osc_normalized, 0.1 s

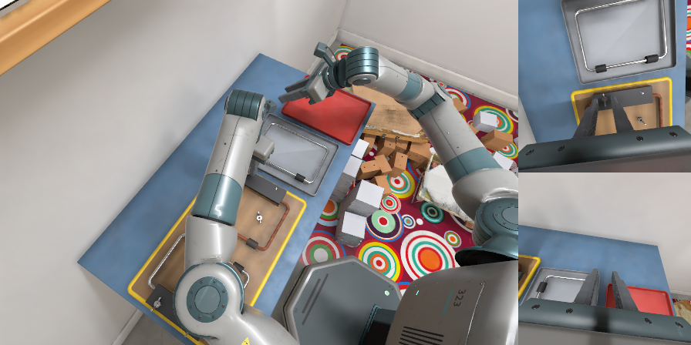R 667 -390 128, 67 3 -74, 4 -100 0, 34. L 636 -126 79, 0 0 -100, -100 -3 0, 30. Camera 442 141 735, 22 -38 -90, -84 -55 3

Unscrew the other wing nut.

[0.000, 0.000, 0.000, 0.000, 0.000, 0.000, 0.47, 0.001, 0.000, -0.041, 0.000, 0.000, 0.000, 0.53]
